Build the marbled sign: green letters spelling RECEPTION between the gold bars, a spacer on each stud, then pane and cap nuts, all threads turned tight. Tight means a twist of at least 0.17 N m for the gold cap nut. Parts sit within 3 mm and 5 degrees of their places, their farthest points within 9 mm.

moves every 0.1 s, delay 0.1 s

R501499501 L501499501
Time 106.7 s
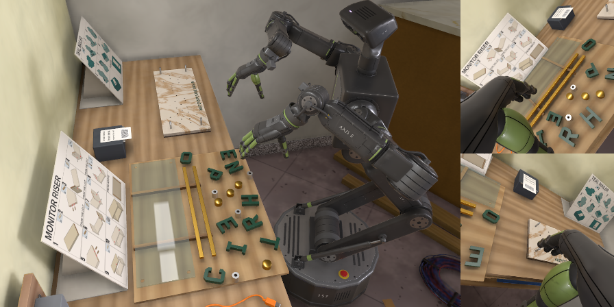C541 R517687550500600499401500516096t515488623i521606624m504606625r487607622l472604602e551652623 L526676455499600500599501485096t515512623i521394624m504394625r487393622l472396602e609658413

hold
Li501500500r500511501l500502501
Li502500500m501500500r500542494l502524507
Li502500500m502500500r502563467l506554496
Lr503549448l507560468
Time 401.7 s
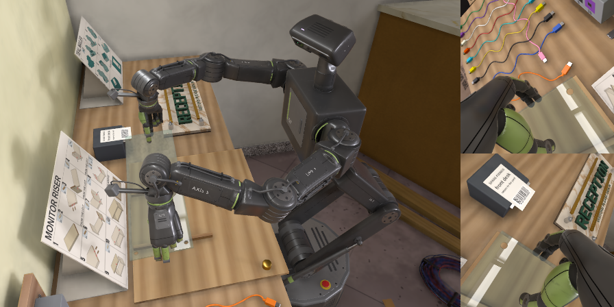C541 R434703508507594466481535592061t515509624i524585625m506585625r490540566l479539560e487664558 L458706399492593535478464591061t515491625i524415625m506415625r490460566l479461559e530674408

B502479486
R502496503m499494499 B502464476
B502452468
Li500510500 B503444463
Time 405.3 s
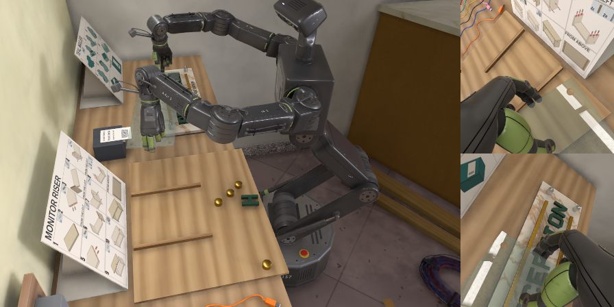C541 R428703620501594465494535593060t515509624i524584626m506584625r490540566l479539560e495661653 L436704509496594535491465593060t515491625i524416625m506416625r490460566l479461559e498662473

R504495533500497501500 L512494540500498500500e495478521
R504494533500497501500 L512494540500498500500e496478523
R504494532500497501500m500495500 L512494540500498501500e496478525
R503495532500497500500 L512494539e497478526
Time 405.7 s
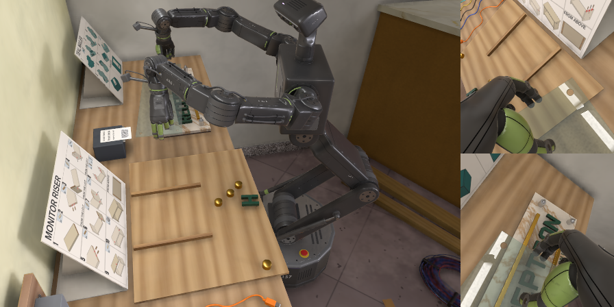C541 R429703636501593464491536593060t515509624i524584625m506584625r490540566l479539560e500661662 L441704525495594534488465593060t515491625i524416626m506416625r490460566l479461559e497653481

R503495532500497501500 L512494539501499501500i499509499m500505499e497481526
R504495532500497501500 L511495539501498501500e497483529
R504495532500497501500 L511495539500498501500e496487530
R503495531500497501500 L512494539500498501500e495491530
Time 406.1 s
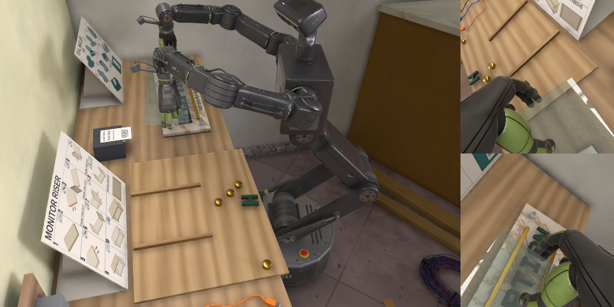C541 R430703651502593464487536592060t515509624i524584625m506584625r490540566l479539560e505662670 L445704541493594534486465593060t515491625i523416625m506416625r490460566l479461559e496646492

R503494531 L512494538501498501500e497490531
R504494531500497501500 L511494538501498501500i500508500m501505499e499488533
R504494531 L511494538500498501500e499492534
R503494531501497501500 L512494538500498501500e498496533
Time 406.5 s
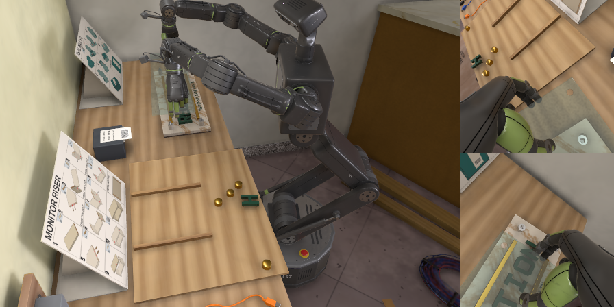C541 R431702666503593464484536592060t515509624i524584625m506584625r490540566l479539560e509663675 L450703557492594533483466592060t515491625i524416625m507416625r490460566l479461559e496641504

R503495531501497501500m500495499 L512495538501498501500e498499532
R503494531500497501500 L511495538501498501500
R503496528 L510497535
R503498523501498501500 L510500531501499501500m499504499e495511525
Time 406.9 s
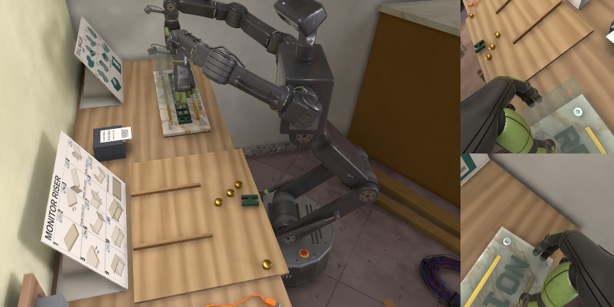C541 R432703681504593464481536591060t515509624i524584625m506584625r490540566l479539560e511664677 L454703572490594533480466592060t515491625i524416626m507416625r490460566l479461559e495642517

R503503514501498501500i499492500 L507505521501499501500i499508499e492517516
R502509505m500496499 L504510511e493516509
R501513499500499501500 L502513504
R501514496i500492500 L501515502
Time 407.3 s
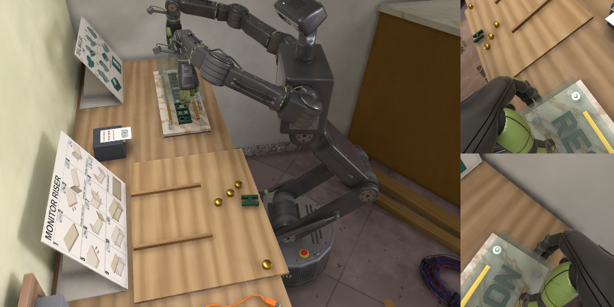C541 R432708686504593464480536591060t515509624i523585625m506585625r490540566l479539560e513666679 L456708578490594533479465591060t515491625i524416625m506416625r490460566l479461559e492648520

R501515496 L501516501
R502516496 L501516501i499508500
R501515496m500495499 L501516501
R501515496 L501516501e498505507
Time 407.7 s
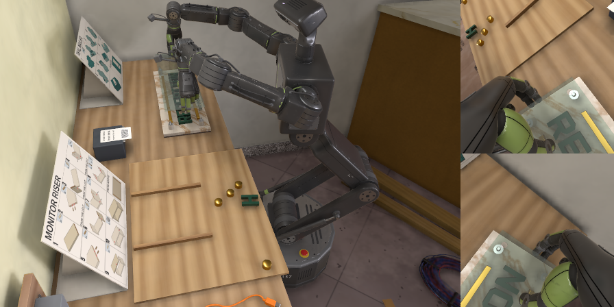C541 R432717686504593464480536591061t515509624i524585626m506585625r490540566l479539560e513670681 L456717578490594533479465591060t515491625i523415625m506415625r490460566l479461559e491652519

R501514496i499491499 L501516501e500501508
R502514496 L501515501i500508500e500501508
R501511496m500495499 L501511501e500502508
R501506496 L501506501
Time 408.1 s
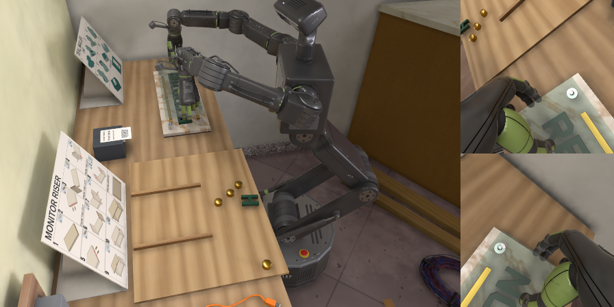C541 R432724686504593464480536591060t515509624i524584625m506584625r490540566l479539560e514673682 L456725578490594533479465591060t515491625i524415625m506415625r490460566l479461559e490652521

R501501496 L501501501
L501498501m501505500
Rm500495500 Li500509500
hold
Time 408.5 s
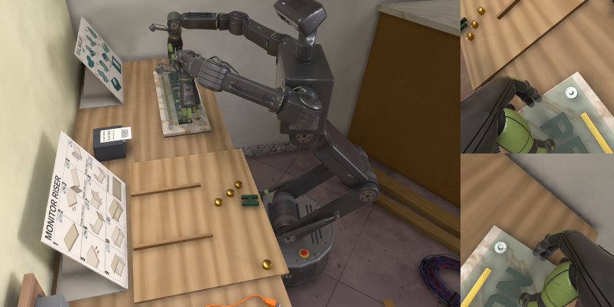C541 R432726686504593464480536591060t515509624i524584625m506584625r490540566l479539560e514674682 L456726578490594533479465591061t515491625i524415626m507415626r490460566l479461559e490653521

Li499509499m500506499
L501496502
Ri499491500
L501497502
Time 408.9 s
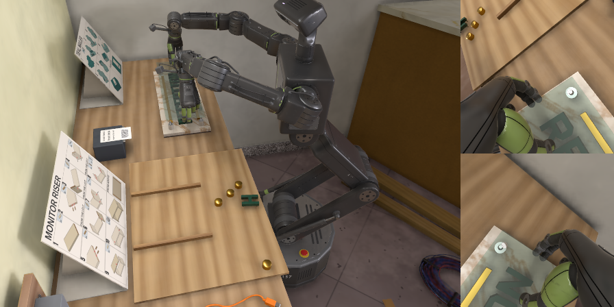C541 R432726686504593464480536591060t515509624i524584625m506584626r490540566l479539560e514674682 L456726578490594533479465591060t515491625i524416625m507416626r490460566l479461559e490653521

R501496495
R500497494i500491500 L501499501m499505499e502497506
R500498494501499501500m500495499 L501500501501499501500m499505498e502496506
R500497494 L501499501e501498505
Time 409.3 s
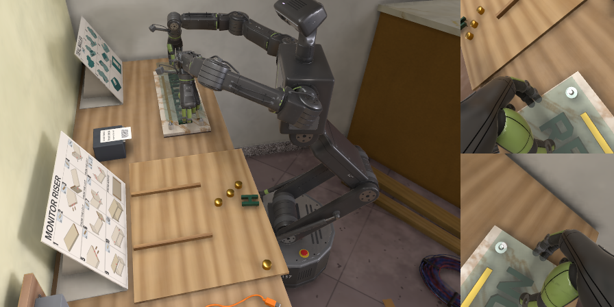C541 R432727686504594465480535591060t515509624i524585626m506585626r490540566l479539560e514674682 L456728578489594533478465591060t515491625i524416625m506415625r490460566l479461559e491652522

R500496495 L501498501e501498505
R500496495500499500500
Rm499495498 Li499509500
hold
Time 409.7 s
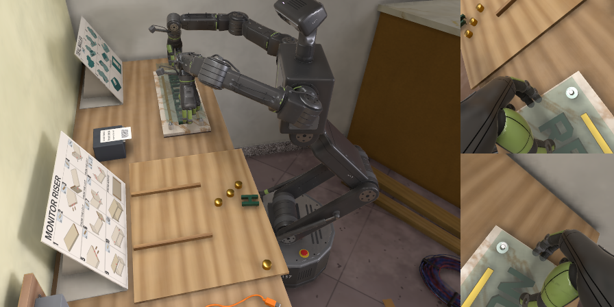C541 R432727686504594465479535591060t515509624i524585626m506584625r490540566l479539560e513674681 L457728578489594534478465591060t515491625i524416625m506416625r490460566l479461559e491651522

Ri499491499 Lm500505500
Rm500495499
hold
hold
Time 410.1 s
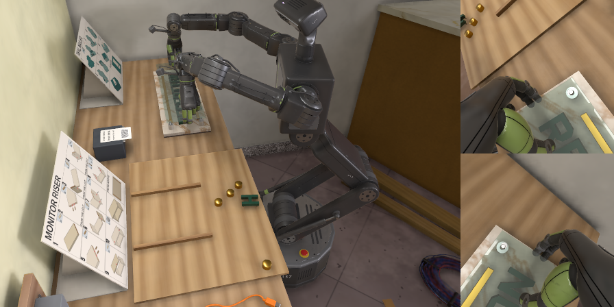C541 R432727686504594465479535591060t515509624i524584625m506584625r490540566l479539560e513674681 L457728578489594534478465591060t515491625i523415625m506415625r490460566l479461559e491651522

Li500509500
hold
Rm500496500
L500496501m500506499
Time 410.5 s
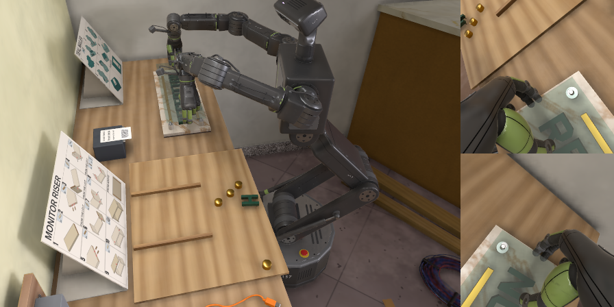C541 R432727686504594465479535591060t515509624i524584625m506584625r490540566l479539560e513674681 L457728578489594534478465591060t515491625i524415626m506415625r490460566l479461559e491651522

R501495495 L500497501
R501497495i499491500 L500498501
R501498495 L500498501
R501498495 L500498501
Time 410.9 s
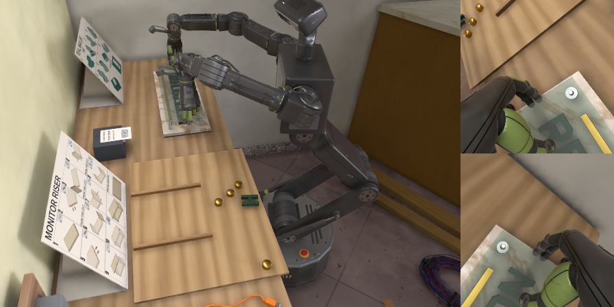C541 R432728686505594465479535591061t515509624i523585625m506585625r490540566l479539560e513675681 L456729578489594534478465591060t515491625i524416626m506416625r490460566l479461559e491652522

R501498495 L500499501i499509499
R501498495m501495500 L501499502
R501499496 L501500502
R501499496 L501500502
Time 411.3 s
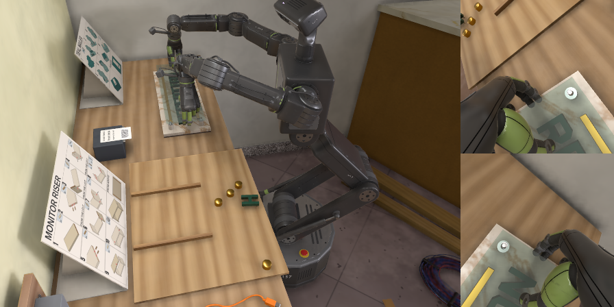C541 R432729686504594465479535591061t515509624i524585625m507585626r490540566l479539560e513675681 L456731578489594534478465591060t515491625i524416625m506416625r490460566l479461559e490653522

R501500495 L500501502
R501499495m500494499 L500500502
R501498495
Rm499494498 L501497502
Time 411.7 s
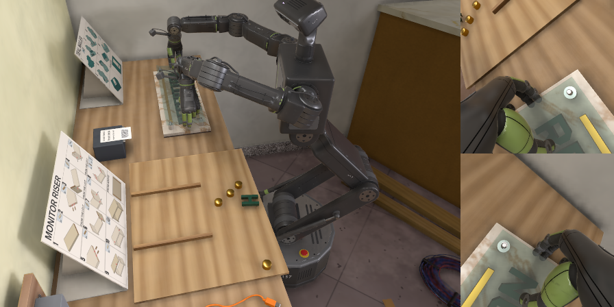C541 R432731686504594465479535591061t515509624i524585625m507585626r490540566l479539560e513676682 L456732578489594534478465591060t515491625i524416625m506416625r490460566l479461559e490653522

hold
Ri500490499
Lm500505499
hold
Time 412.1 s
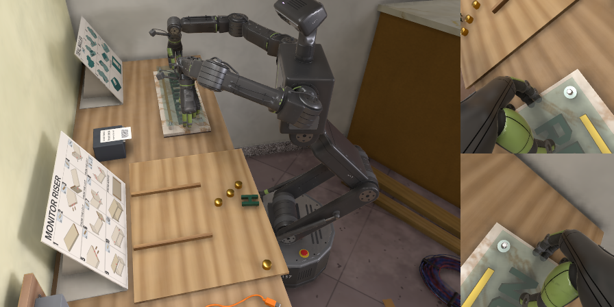C541 R432731686504594465479535591060t515509624i524584625m506584625r490540566l479539560e513676682 L456733578489594534478465591060t515491625i524416625m506416625r490460566l479461559e490654522

hold
R501496495i499491500m500495499 L500496502
R501497496 L500497501e502498505
R501498497 L501498500e502497505
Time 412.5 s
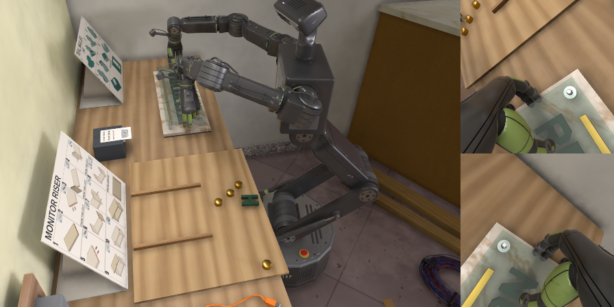C541 R432732686504594465479535591060t515509624i524584625m506584625r490540566l479539560e513676682 L456733578489594534478465591060t515491625i524416625m506416625r490460566l479461559e490653522

R500497499 L502497498i499508500e501498502
R500495501 L502496496e501497499
R500494503500500501500m500497500 L502495494i500507500e501496498
R499492505i499494499 L502493492e502494497
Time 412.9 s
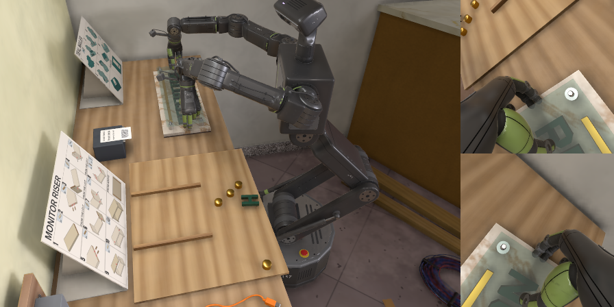C541 R431732687504593465479535591057t515509624i523580626m506581625r490540566l479539560e513676681 L457733577489593534478464591057t515491625i523419625m506419625r490460566l479461559e491652521

R499487506i500496499m500499500 L502488492i500504500m500501499
R500482505i500499500m500503500 L502482493i500502500m500500499
R501478504i501505500m500504500 L502478495i500497500m500496501
R501475502i500507500 L501475497i500494500
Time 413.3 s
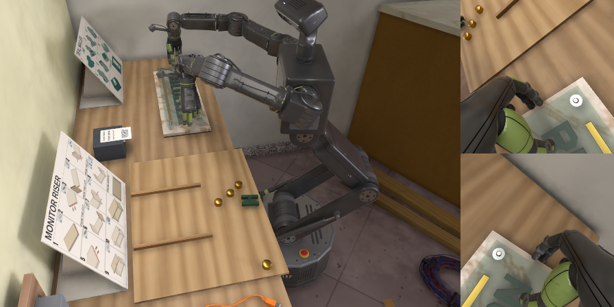C541 R431725689504594465479535591056t515509624i523578625m506583625r490540566l479539560e512674680 L457726574488593534479464591055t515491625i523422626m506419624r490460566l479461559e492647518

R501476500i500506500 L501477498i500494500m500497501
R501483499 L501483499
R501490499 L501491499
Ri500501500
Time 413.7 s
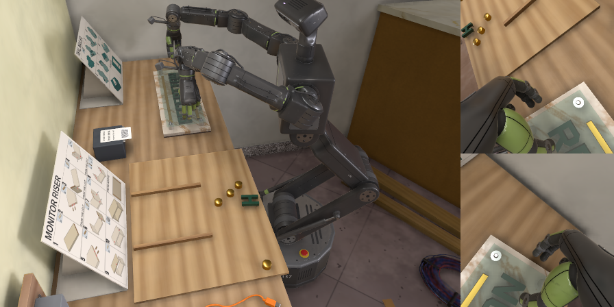C541 R431718690504594465479535591059t515509624i523583625m506584625r490540566l479539560e512671680 L457719574489593534479464591060t515490625i524416626m506416625r490460566l479461559e494644518

hold
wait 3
R502498498 L501499498
R502498497 L501499497
hold
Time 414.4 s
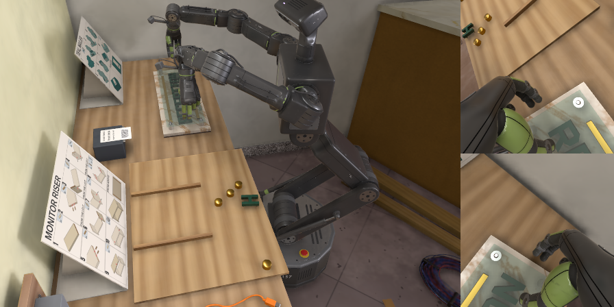C541 R431718689504594465479535591060t515509624i523584625m506584625r490540566l479539560e512671680 L457719573489593534479464591060t515490625i524416626m506416625r490460566l479461559e494644517

hold
R501498499 Lt500498500i500501500m500501500
L501496499t500489500i500511500m500511500
R501498499 L501493499t500489499i500505500m500505499r500500499l500500499
L501492499t500497500i500503500m500503500r500500499l500501500
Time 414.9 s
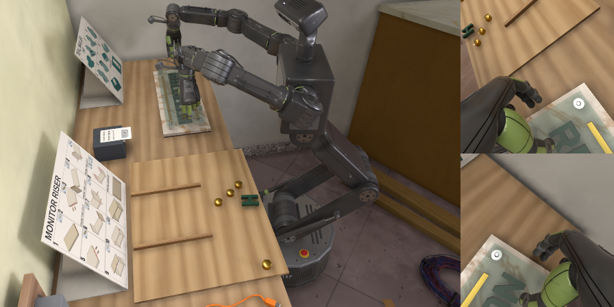C541 R431718689504594465479535591060t515509624i523584625m506584625r490540566l479539560e512671680 L457718573489593534479464591048t515484625i524422626m506422625r490460566l479461559e494644517

L501493499t500501500i500501500m500501500
Lt501486497i499510498m500509498r500500499l500500499
L501498499t500497500i500504500m500504500r500500501l501500500
Lt501488498i500506499m500506499r500500499l501499499
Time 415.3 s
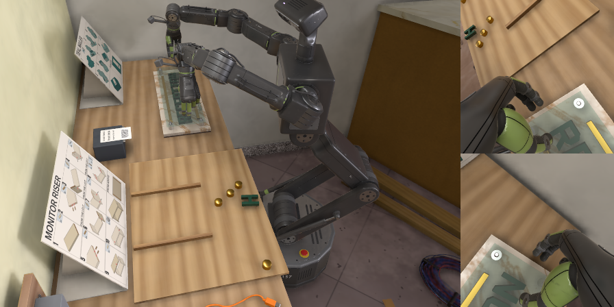C541 R431718689504594465479535591060t515509624i523584625m506584625r490540566l479539560e512671680 L457716573489593534479464591033t516475623i523428625m506427624r490460565l478461559e494643517

Lt499506501i501498501m500498501r500500501l500500501
Ll500500501
Lt499507501 B498505502
Li500499500 B495514505
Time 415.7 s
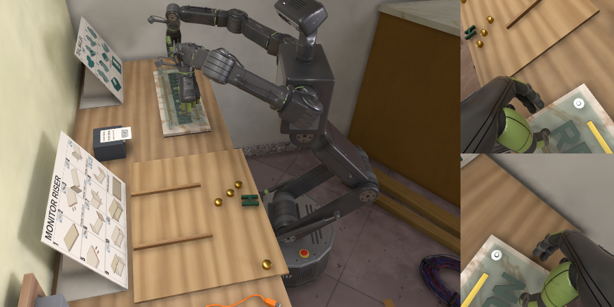C541 R431718689504594465479535591060t515509624i523584625m506584625r490540566l479539560e512671679 L457716573489593534479464591037t515479624i524427626m506427625r490460566l479461560e495643516

B492525509
L502498494501500500500 B489535513
B485543516
B483550518
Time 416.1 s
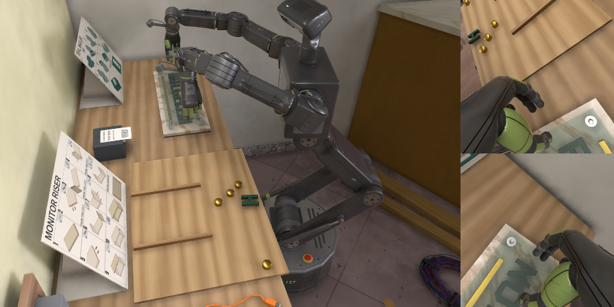C541 R431718672505594465476535590060t515509624i523584625m506584625r490540566l479539560e513671662 L461716557488593534476464590038t515480624i524427625m506426625r490460566l479461560e501643498

B481555521
B479559522
B478561523
B478563523
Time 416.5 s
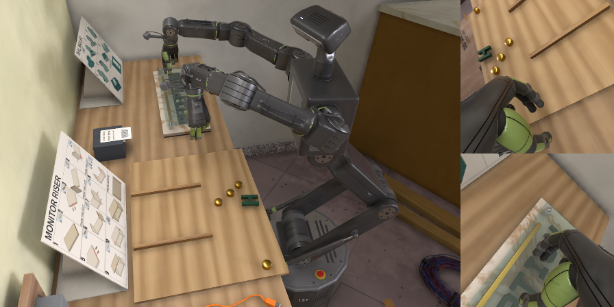C541 R433718638507594466470535589060t515509624i523584625m506584625r490540566l479539560e515671632 L470717525486593533470464588039t515480624i524427625m506426625r490460566l479461560e515643468

B479562523
B480559522
B481555521
B483549519
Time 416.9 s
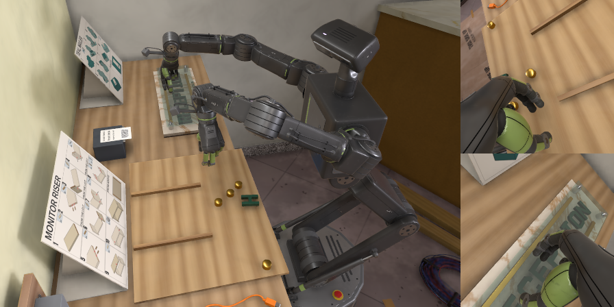C541 R438717601510594466464535587060t515509624i523584625m506584625r490540566l479539560e520671602 L483716491483593532464464586039t515480624i524427625m506426625r490460566l479461560e530643439

B485541516
L501499501 B488533512
B492525507
B496516504
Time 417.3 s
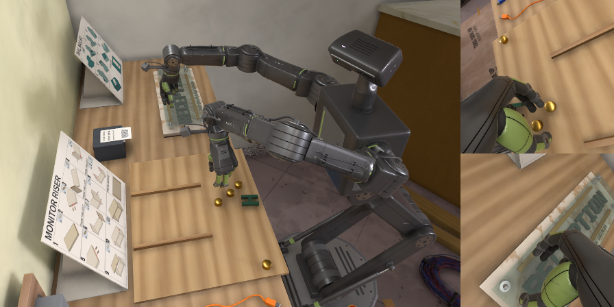C541 R441719579512593466461535585060t515509624i523584625m506584625r490540566l479539560e525671586 L491717471483594531460465585039t515480624i524427625m506426625r490460566l479461560e541643421

hold
hold
hold
hold
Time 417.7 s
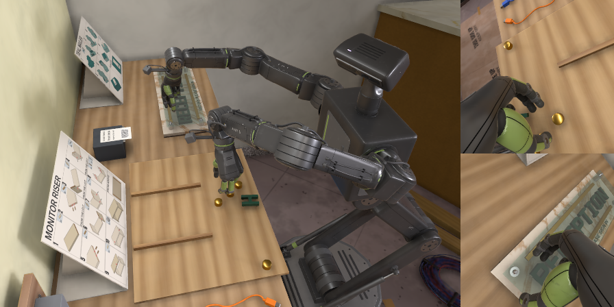C541 R443718575511594467460535585060t515509624i523584625m506584625r490540566l479539560e525671584 L493716467482593531460464584039t515480624i524427625m506426625r490460566l479461560e542642419

hold
hold
hold
R503500499
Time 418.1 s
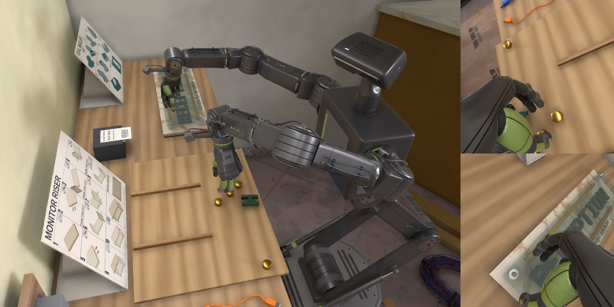C541 R443717575511594467460535585060t515509624i523584625m506584625r490540566l479539560e525671584 L493716467482593531460464584039t515480624i524427625m506426625r490460566l479461560e543642418

hold
hold
L502500499499504500500
L501501499498510499500
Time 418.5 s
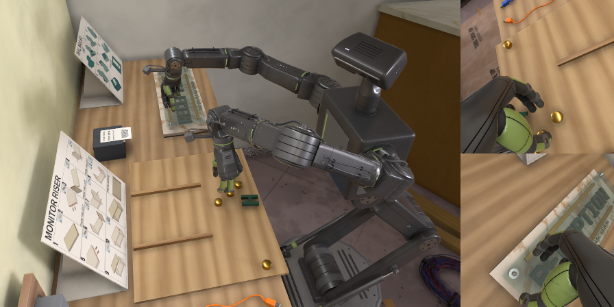C541 R443718575511594467460535585060t515509624i523584625m506584625r490540566l479539560e525671585 L493716467482593531460464584039t515480624i524427625m506426625r490460566l479461560e543642418

L500503500497518499500
L499505502495525498500
L499506503494530498500
L499506502494531499500
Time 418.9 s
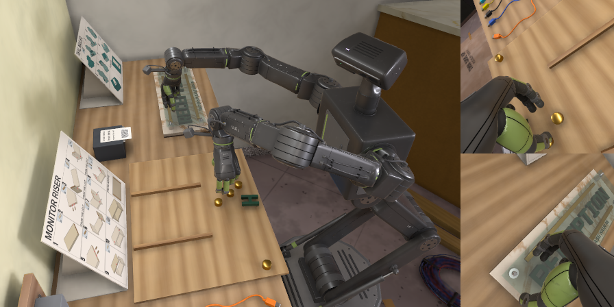C541 R443718575511594467460535585060t515509624i523584625m506584625r490540566l479539560e525671585 L493718468494596529487471595039t515480624i524427625m506426625r490460566l479461560e541644421

L500506502494531500500e494510507
L500505502493532501500e494510506
L500506502493532502500e496506506
L500506503494531503500e498503505
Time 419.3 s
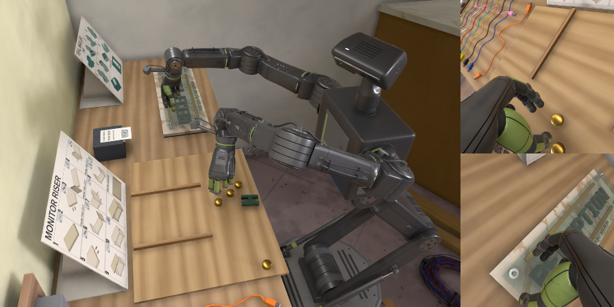C541 R443718575511594467460535585060t515509624i523584625m506584625r490540566l479539560e525671585 L492721469505598519534481592039t515480624i524427625m506426625r490460566l479461560e541645420

L500506503495531503500e499502502
L501506502495531503500e499502500
L501508501495528504500e498503500
L501511501496523504500e497506501
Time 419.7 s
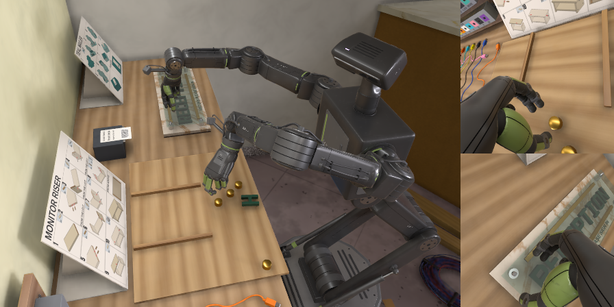C541 R443718575511594467460535585060t515509624i523584625m506584625r490540566l479539560e525671584 L492724470507600507573490567039t515480624i524427625m506426625r490460566l479461560e542644417

L502516501498514502500
L502520500500506501500e490520502
L501517500e490520502
L501511499e491519503
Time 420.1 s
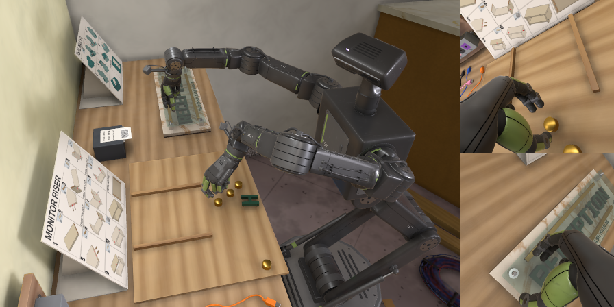C541 R443717575511594467460535585060t515509624i523584625m506584625r490540566l479539560e525671584 L492731471505600503585494553039t515480624i524427625m506426625r490460566l479461560e540649416

L502505499500500500500
hold
hold
hold
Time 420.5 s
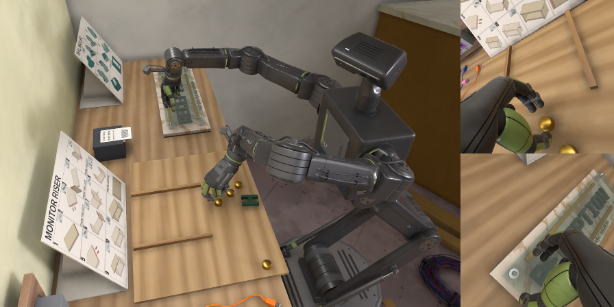C541 R443718575511594467460535585060t515509624i523584625m506584625r490540566l479539560e525671585 L492733471505600503585494553039t515480624i524427625m506426625r490460566l479461560e539651415

L502502498
L502505496500500501500
L503509495500499502500
L503512495e494516501
L503513496e493520500
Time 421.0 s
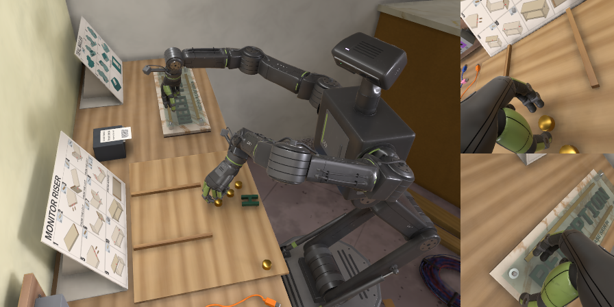C541 R443718575511594467460535585060t515509624i523584625m506584625r490540566l479539560e525671584 L492736470503600503584496553039t515480624i524427625m506426625r490460566l479461560e538654414

L502511498e494518501
L502507499
L501504499
hold
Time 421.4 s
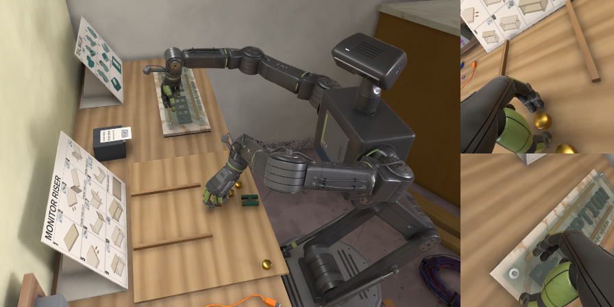C541 R443718575511594467460535585060t515509624i523584625m506584625r490540566l479539560e525671584 L493740469503600503584496554039t515480624i524427625m506426625r490460566l479461560e537658413

hold
L502500499
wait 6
Lt500495500i500505500m500504500
hold
Lt500495500i500505500m500505500
